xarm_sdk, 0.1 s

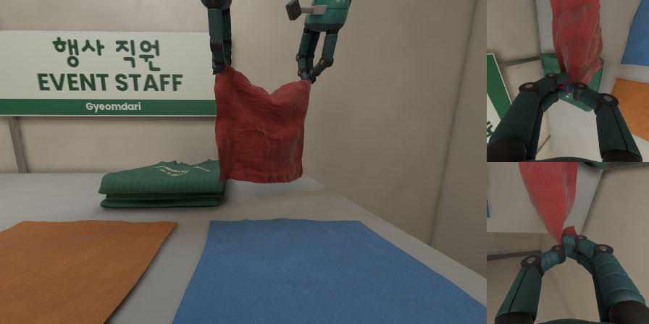R 597 -158 1100, 53 1 -85, 80 32 50, 0, tips 0 1 141, 12 -1 143, -12 2 144. L 543 45 1102, 51 0 -86, -86 0 -51, 0, tips 0 4 142, 12 -4 145, -12 -2 144. Base. Head 0 9. Camera 187 0 959, 99 0 -15, 0 -100 0
right.set_servo_cartesian([597.0, -158.0, 1099.9, 149.4, 9.3, 106.3])
right.set_gripper_position(0)
right.move_thumb(0.0, 1.1, 141.0)
right.move_index(11.5, -1.1, 143.3)
right.move_middle(-11.5, 2.3, 144.3)
left.set_servo_cartesian([543.4, 44.9, 1102.2, -149.5, 0.1, -90.0])
left.set_gripper_position(0)
left.move_thumb(0.0, 4.2, 142.4)
left.move_index(11.5, -4.2, 144.9)
left.move_middle(-11.5, -2.5, 144.0)
base.move(0.0, 0.0, 0.0)
head.move(0.0, 8.6)

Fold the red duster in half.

right.set_servo_cartesian([580.7, -162.4, 1122.0, 146.1, 6.5, 100.1])
right.move_thumb(0.0, 16.6, 131.0)
right.move_index(11.5, -13.2, 136.5)
right.move_middle(-11.5, -12.5, 136.4)
left.set_servo_cartesian([544.5, 52.5, 1124.7, -146.0, 0.1, -90.0])
left.move_thumb(0.0, -13.2, 131.9)
left.move_index(11.5, 12.7, 136.9)
left.move_middle(-11.5, 10.5, 136.8)
head.move(-0.2, 8.6)
